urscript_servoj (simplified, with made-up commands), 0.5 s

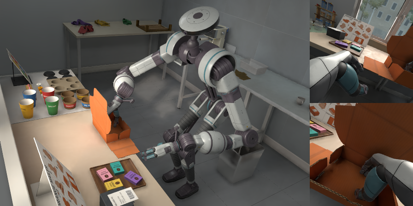R joints 72 36 -59 118 22 -83 67, 682 -39 773, 3 11 -99, 100 0 3, 56, tips 22 20 152, 29 97 155, 6 97 154. L joints 6 27 6 126 41 -34 48, 570 244 737, 42 -71 -56, -89 -44 -11, 48, tips 21 -23 153, 30 -92 154, 6 -92 155. Torso joints 387. Base. Camera 1297 1310 1784, -50 -72 -48, -85 52 11
right: servoj([1.2610, 0.6335, -1.0348, 2.0599, 0.3864, -1.4440, 1.1623])
right: rq_move(135)
right: set_thumb([0.022, 0.020, 0.152])
right: set_index([0.029, 0.097, 0.155])
right: set_middle([0.006, 0.097, 0.154])
left: servoj([0.1087, 0.4674, 0.1032, 2.1928, 0.7224, -0.5853, 0.8314])
left: rq_move(152)
left: set_thumb([0.021, -0.023, 0.153])
left: set_index([0.030, -0.092, 0.154])
left: set_middle([0.006, -0.092, 0.155])
set_torso([0.387])
set_base([0.000, 0.000, 0.0000])

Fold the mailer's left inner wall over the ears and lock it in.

right: servoj([1.2356, 0.6375, -1.0494, 2.0449, 0.3471, -1.3998, 1.1692])
right: rq_move(183)
right: set_thumb([0.022, 0.033, 0.152])
right: set_index([0.029, 0.087, 0.154])
right: set_middle([0.006, 0.092, 0.154])
left: servoj([0.2713, 0.6400, 0.0383, 2.2192, 0.8027, -0.8200, 0.8423])
left: set_index([0.030, -0.091, 0.154])
set_base([0.000, 0.000, -0.0002])
